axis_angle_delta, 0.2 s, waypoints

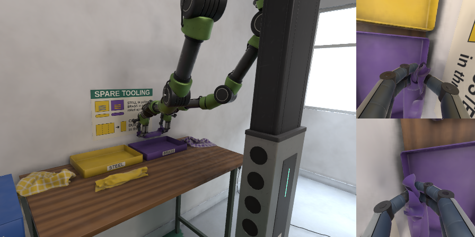R 705 -111 950, 27 0 -96, -96 0 -27, 0, tips 0 -7 145, 12 6 147, -12 8 146. L 704 70 950, 27 0 -96, 96 0 27, 0, tips 0 9 145, 12 -3 147, -12 -5 147. Base. Camera -430 777 1344, 73 -66 -21, -66 -75 4

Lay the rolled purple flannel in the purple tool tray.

right position: 0.0 0.0 -0.8; rotation: 0.35 -0.69 -0.64 0.1; thumb: 0.0 2.5 -1.4; index: 0.0 -2.1 -1.1; middle: 0.0 -1.7 -0.8
left position: 0.0 0.0 -0.8; rotation: -0.77 -0.51 0.38 0.1; gripper: 0.1; thumb: 0.0 -2.5 -1.5; index: 0.0 2.2 -1.2; middle: 0.0 2.0 -1.1
base: 0.0 0.0 0.0
